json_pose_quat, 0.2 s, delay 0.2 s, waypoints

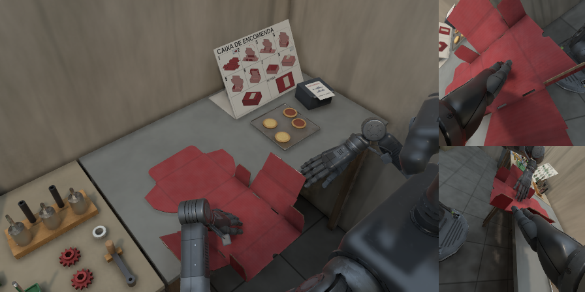R 316 -253 912, 4 11 -99, 30 95 11, 29, tips 56 104 74, 27 143 97, 4 152 104, -17 145 97, -40 123 85. L 399 153 851, -1 20 -98, -12 97 20, 29, tips 55 -104 74, 27 -143 96, 4 -153 102, -17 -145 97, -40 -123 85. Base. Camera -52 499 1838, 55 -44 -71, -62 -78 0
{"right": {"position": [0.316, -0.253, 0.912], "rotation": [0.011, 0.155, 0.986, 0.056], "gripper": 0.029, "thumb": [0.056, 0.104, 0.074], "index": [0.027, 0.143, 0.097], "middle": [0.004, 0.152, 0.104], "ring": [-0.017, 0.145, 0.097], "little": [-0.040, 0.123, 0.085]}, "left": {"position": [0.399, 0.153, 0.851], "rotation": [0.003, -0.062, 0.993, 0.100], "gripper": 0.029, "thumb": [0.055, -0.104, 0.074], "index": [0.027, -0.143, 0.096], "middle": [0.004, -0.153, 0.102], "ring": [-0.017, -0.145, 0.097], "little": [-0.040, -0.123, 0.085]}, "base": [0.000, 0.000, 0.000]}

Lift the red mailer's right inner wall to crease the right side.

{"right": {"position": [0.322, -0.215, 0.925], "rotation": [0.011, 0.115, 0.989, 0.096], "middle": [0.004, 0.155, 0.101], "little": [-0.041, 0.123, 0.085]}, "left": {"position": [0.396, 0.157, 0.842], "rotation": [-0.007, -0.059, 0.990, 0.131], "gripper": 0.014, "thumb": [0.056, -0.104, 0.074], "index": [0.027, -0.143, 0.097], "middle": [0.004, -0.140, 0.115], "ring": [-0.017, -0.145, 0.098]}, "base": [0.000, 0.001, 0.000]}
